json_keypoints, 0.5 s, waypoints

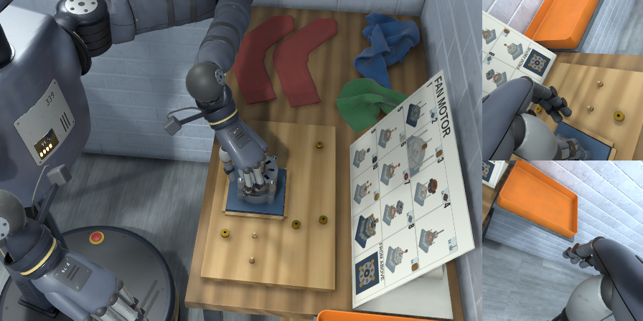R 404 -271 277, 0 0 -100, 100 0 0, 96, tips 15 -12 123, 21 106 124, 4 106 125, -13 107 122, -28 104 102. L 455 114 131, 0 0 -100, -92 38 0, 29, tips 15 -25 125, 23 -69 125, 6 -69 126, -10 -40 66, -21 -39 59. Camera 721 -523 1049, -24 58 -78, 92 38 0
{"right": {"points": [404.4, -271.3, 396.6, 346.1, -271.4, 276.7, 462.1, -271.5, 276.4], "thumb": [14.9, -12.0, 123.1], "index": [21.1, 105.6, 124.2], "middle": [3.9, 106.3, 125.3], "ring": [-12.5, 106.7, 121.6], "little": [-28.1, 104.3, 102.2]}, "left": {"points": [455.5, 113.4, 251.4, 432.5, 123.1, 131.5, 477.7, 104.4, 131.3], "thumb": [14.9, -24.7, 124.8], "index": [23.4, -68.8, 125.5], "middle": [6.0, -68.6, 125.6], "ring": [-10.1, -40.1, 65.9], "little": [-21.4, -38.9, 59.3]}}

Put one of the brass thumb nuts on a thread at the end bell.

{"right": {"points": [404.5, -271.3, 397.1, 346.4, -271.2, 277.2, 462.4, -271.3, 277.1]}, "left": {"points": [445.7, 54.1, 195.2, 423.0, 63.5, 75.2, 468.2, 44.9, 75.1], "thumb": [15.2, -25.3, 124.7], "index": [23.3, -68.4, 126.1], "ring": [-10.2, -40.3, 65.0], "little": [-21.1, -38.9, 59.5]}}
